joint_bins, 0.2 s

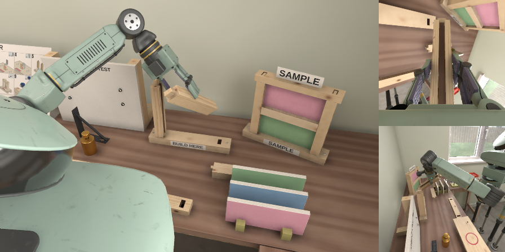R joints -46 111 68 85 39 88 -50, 694 -156 264, -14 -61 -78, -1 -79 62, 43. Torso joints 601. Base. Camera -24 -234 708, 79 8 -61, 9 -100 -2

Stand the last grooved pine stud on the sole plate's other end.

149 128 130 101 135 136 100 72 129 128 128 128
